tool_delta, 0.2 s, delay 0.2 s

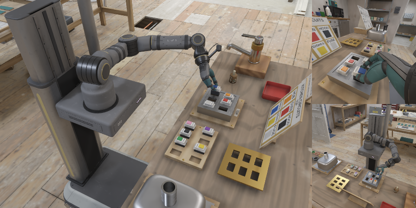R 230 705 902, 56 78 -30, -46 -2 -89, 8, tips 13 25 104, 14 54 105, 6 37 53. Base. Camera 787, -3 66 75, 100 4 0

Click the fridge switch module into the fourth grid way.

R493500509500500500492t502515496i501485495m500500501
